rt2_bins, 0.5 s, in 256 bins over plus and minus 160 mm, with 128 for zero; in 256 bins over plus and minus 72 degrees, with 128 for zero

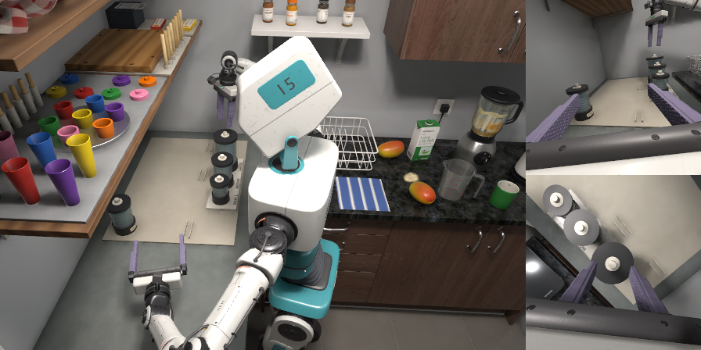R 444 -447 269, 9 10 -99, 81 -58 1, 62. L 422 172 187, 47 -88 0, -88 -47 0, 128. Base. Camera -104 815 1105, 22 -74 -64, -96 -29 1

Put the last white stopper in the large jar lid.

0 128 128 148 128 128 128 0 128 128 128 128 128 128 0 128 128 128
